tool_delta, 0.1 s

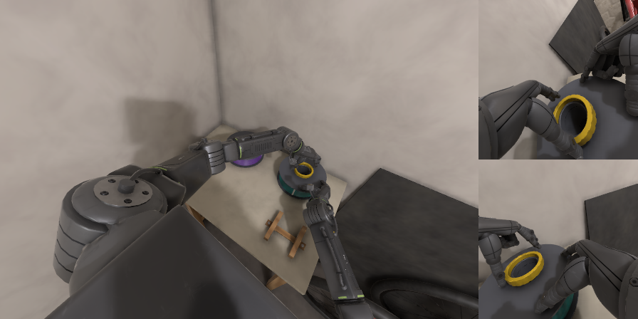R 293 599 377, -21 57 79, 97 0 26, 62, tips 14 -10 103, 13 91 103, 5 37 63, -8 34 56, -18 33 50. L 286 581 458, 13 99 1, -99 13 -9, 81, tips 14 16 101, 20 -82 106, 5 -85 106, -9 -36 47, -19 -35 43. Base. Camera 669, 0 76 65, 100 0 0

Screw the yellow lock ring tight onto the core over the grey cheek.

R493501505499498498497t480503497i498503498r500500500l500500500 L483485499511500500489t497491503i500497499m500500500r500501500l500500500 B500500500
